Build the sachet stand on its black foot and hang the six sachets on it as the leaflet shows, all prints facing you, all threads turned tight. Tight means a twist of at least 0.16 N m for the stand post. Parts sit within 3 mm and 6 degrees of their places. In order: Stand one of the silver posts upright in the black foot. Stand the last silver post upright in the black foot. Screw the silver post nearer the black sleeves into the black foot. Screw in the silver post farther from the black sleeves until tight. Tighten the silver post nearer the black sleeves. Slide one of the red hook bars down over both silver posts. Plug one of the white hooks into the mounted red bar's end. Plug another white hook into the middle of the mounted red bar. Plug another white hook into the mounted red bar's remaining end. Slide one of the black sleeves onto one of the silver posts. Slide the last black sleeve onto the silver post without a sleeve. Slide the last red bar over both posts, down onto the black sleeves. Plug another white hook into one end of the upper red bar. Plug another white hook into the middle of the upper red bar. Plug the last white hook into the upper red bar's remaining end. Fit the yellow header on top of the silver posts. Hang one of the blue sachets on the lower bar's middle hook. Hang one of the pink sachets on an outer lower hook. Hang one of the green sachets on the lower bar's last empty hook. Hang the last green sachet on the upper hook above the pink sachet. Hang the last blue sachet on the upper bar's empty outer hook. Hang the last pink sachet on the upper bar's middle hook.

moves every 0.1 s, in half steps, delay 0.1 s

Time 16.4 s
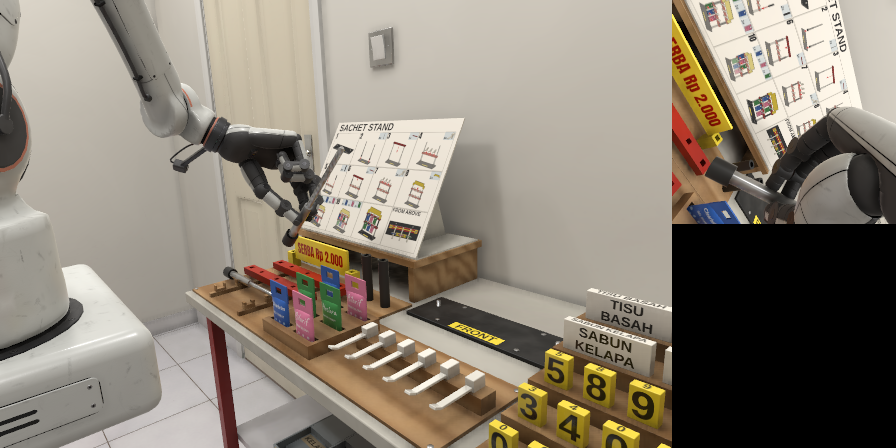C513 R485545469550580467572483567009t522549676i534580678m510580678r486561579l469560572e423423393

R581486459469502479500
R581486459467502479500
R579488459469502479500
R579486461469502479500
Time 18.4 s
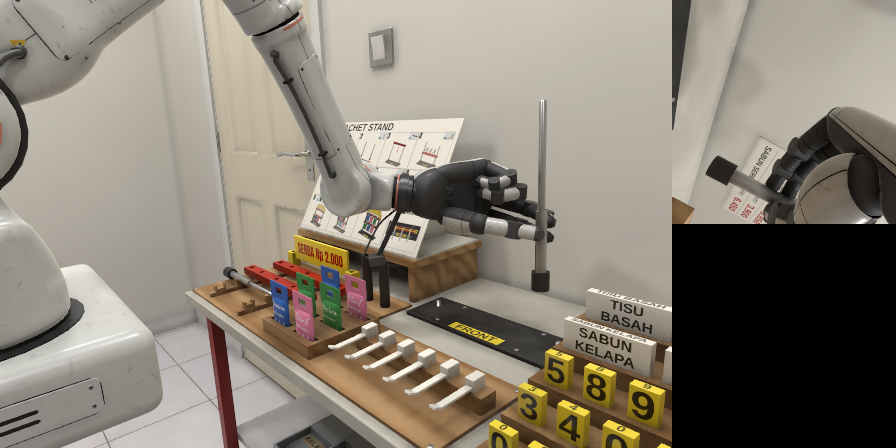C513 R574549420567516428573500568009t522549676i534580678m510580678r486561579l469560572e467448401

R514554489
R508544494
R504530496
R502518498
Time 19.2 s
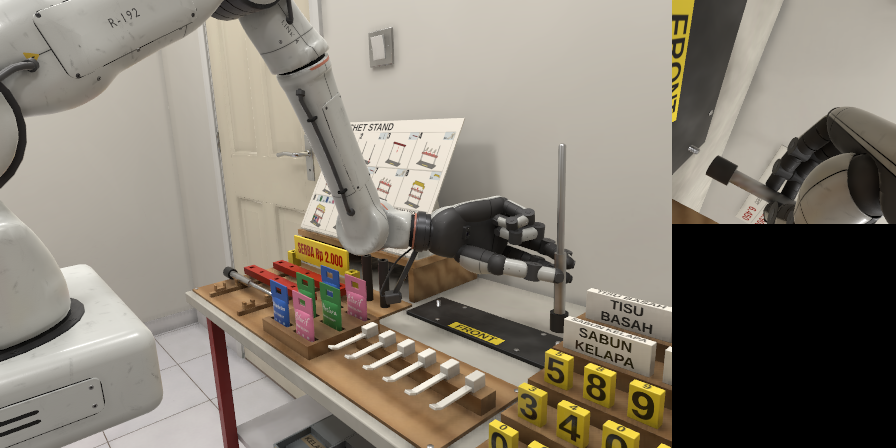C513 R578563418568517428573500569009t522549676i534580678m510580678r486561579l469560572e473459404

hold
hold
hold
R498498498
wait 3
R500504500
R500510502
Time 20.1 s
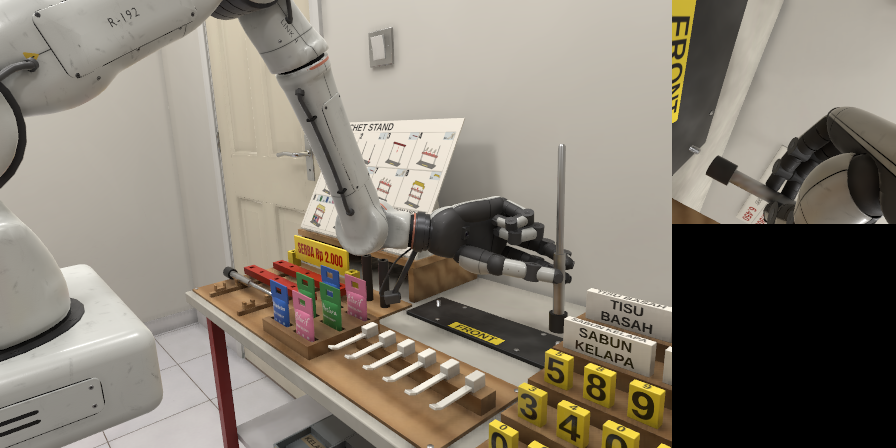C513 R578563418568517429573500569009t522549676i534580678m510580678r486561579l469560572e473458404

R500516504
R500520504500498500500t502531488
R500518502
R500514500
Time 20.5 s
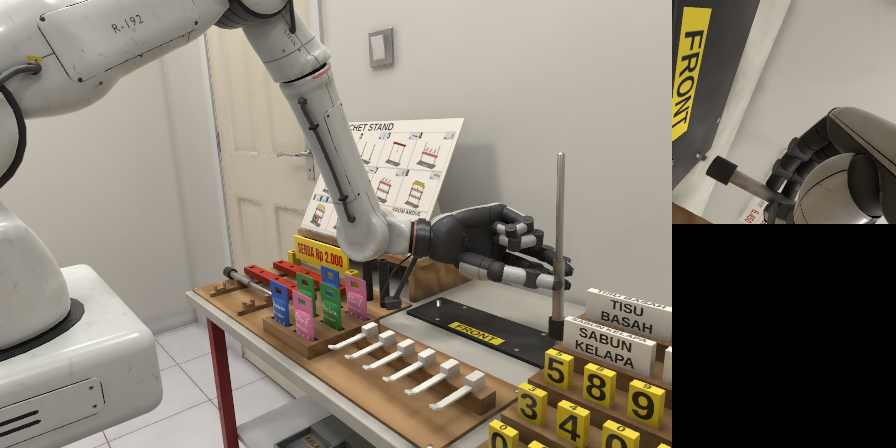C513 R578567419568517429572500569009t522549676i534580678m510580678r486561579l469560572e474462405

R500508498
R500504498
Ri498488496
hold
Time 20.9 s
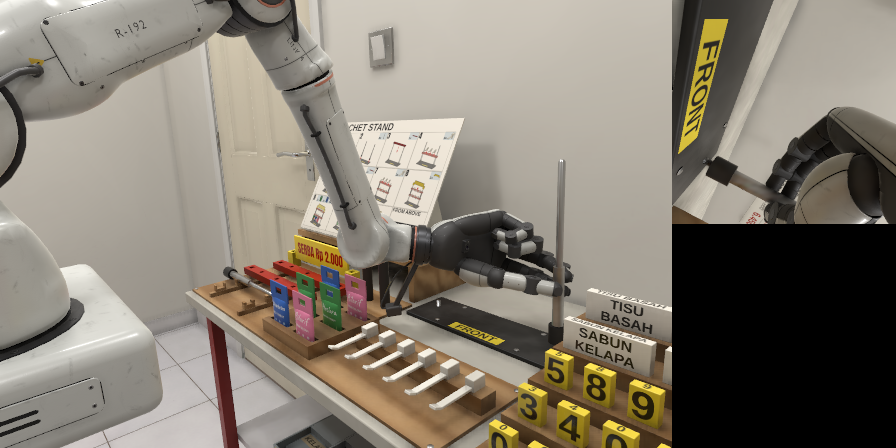C513 R579569419568517429572500569009t522549676i534580678m509580678r486561579l469560572e475463405

hold
R498498498
R498496498
R500494496
R502492496
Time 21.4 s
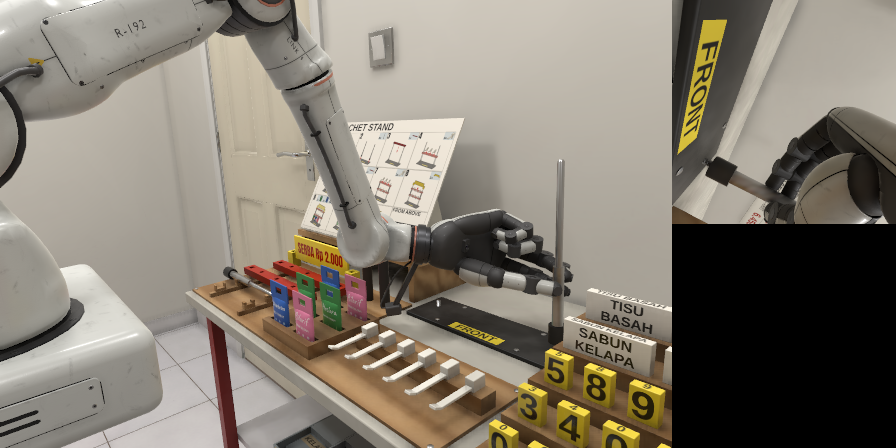C513 R579569419568517429572500569009t522550676i534580678m510580678r486561579l469560572e475463405

R502496498
R500502498
R500506498
R500504498
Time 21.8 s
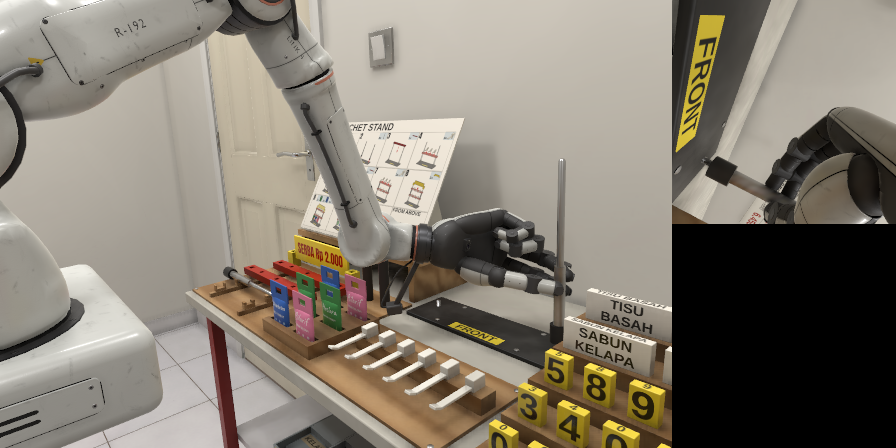C513 R579569419568517429572500569009t522550676i534580678m510580678r486561579l469560572e475463405

hold
hold
R498500498
R498496498
R498492498
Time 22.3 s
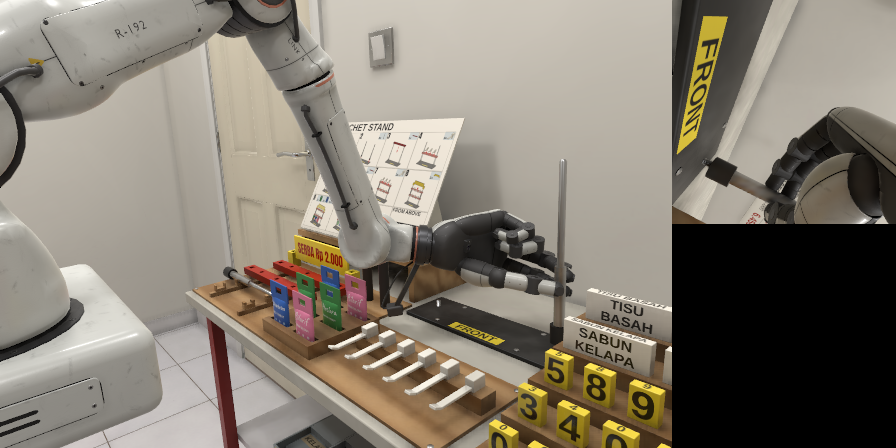C513 R579569419568517429572500569009t522550676i534580678m510580678r486561579l469560572e475464405

R496492498
R496496498
R496504500
R498506500
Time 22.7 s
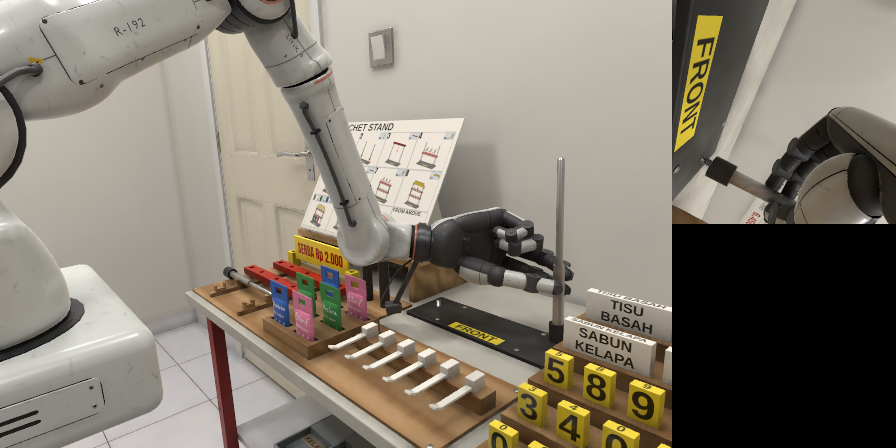C513 R579568419568517429572500569009t522550676i534580678m510580678r486561579l469560572e475463405

R498504498
hold
hold
hold
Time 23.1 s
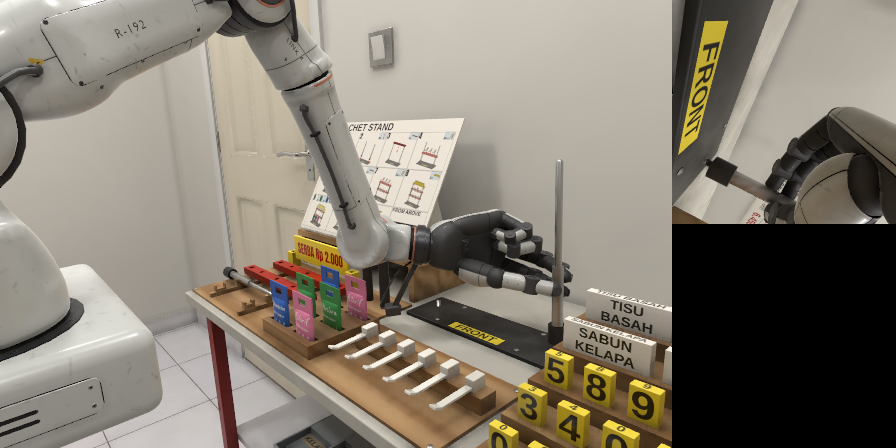C513 R578569419569517429572499569009t522549676i534580678m510580678r486561579l469560572e475463406

R498500498
R500496498
R502492496
R502492496
R504496498
R504504498
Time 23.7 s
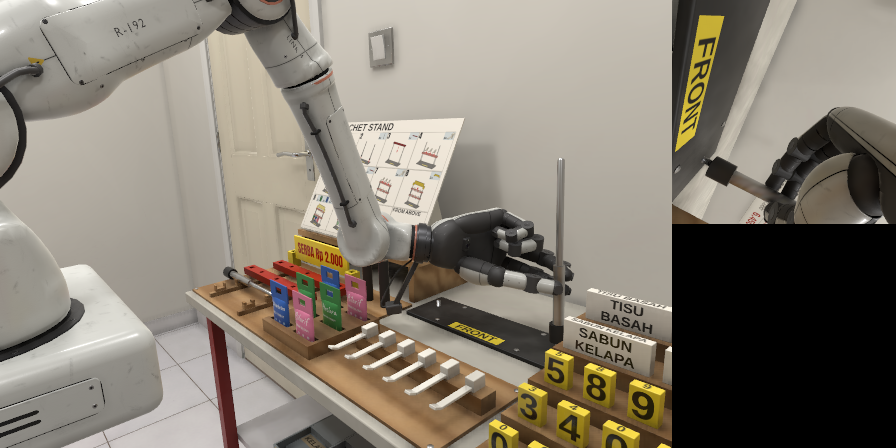C513 R579568419568517429572500569009t522550676i534580678m510580678r486561579l469560572e475463405

R502506496
R500504498
hold
hold
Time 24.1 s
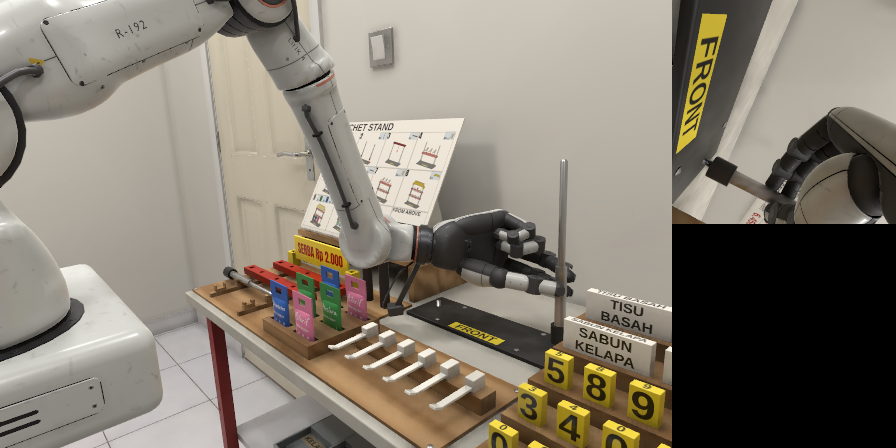C513 R580569419568517429572500569009t522549676i534580678m510580678r486561579l469560572e475464405

hold
R498498496
R498492496
R500484496
R500474498
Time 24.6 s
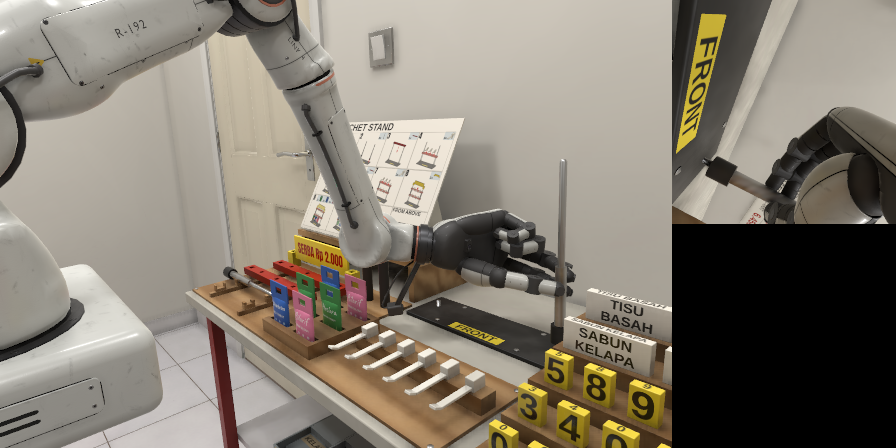C513 R579569419568517429572500569009t522550676i534580678m510580678r486561579l469560572e475463405

R498476498
R498484498
hold
hold
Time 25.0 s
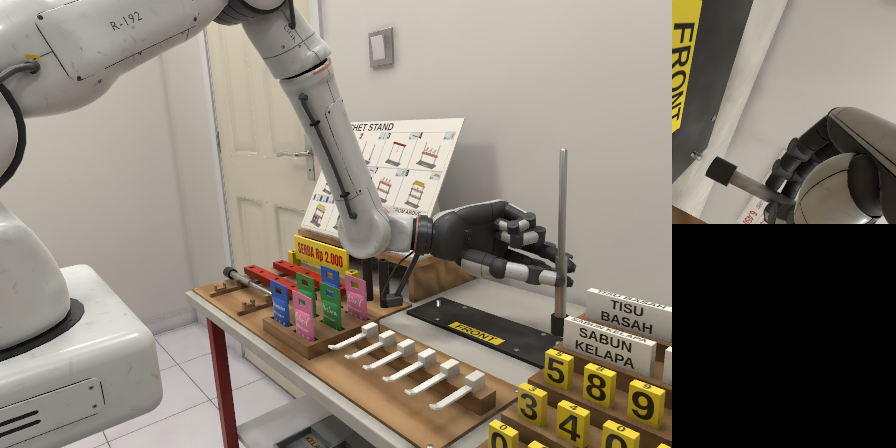C513 R579565419569517429572500569009t522550676i534580678m510580678r486561579l469560572e474460404

hold
R498500498502500498500
R498504498
R498510498
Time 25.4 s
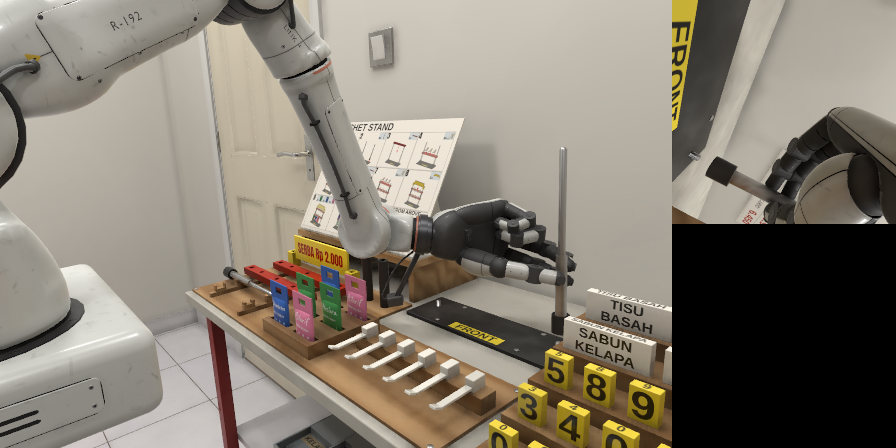C513 R579565419569517429572499569009t522550676i534580678m510580678r486561579l469560572e474460404

R498514500502500498500
R496514500
R496514498
R498510498
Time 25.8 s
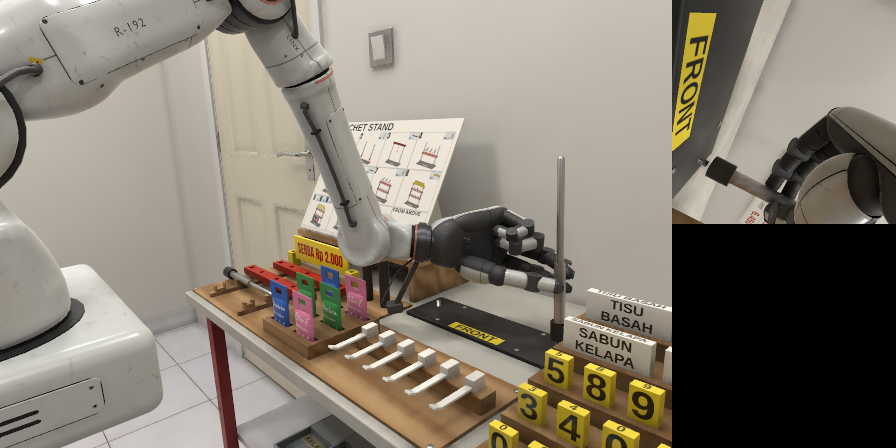C513 R579568419569517429572497569009t522550676i534580678m510580678r486561579l469560572e475463405

R500504498
R500500498
hold
hold
hold
